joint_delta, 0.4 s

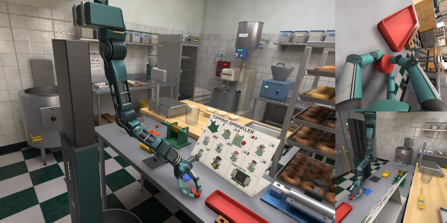R joints 77 9 68 40 -43 33, 221 -500 33, 1 -85 -53, -86 -27 42, 27, tips 0 -32 152, 2 1 150, -27 16 151. Torso joints 837. Base. Camera -368 -886 634, 65 69 -32, 74 -67 6

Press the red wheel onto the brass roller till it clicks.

R490482590489409574485t500523491i480488484m526484487 B500500500
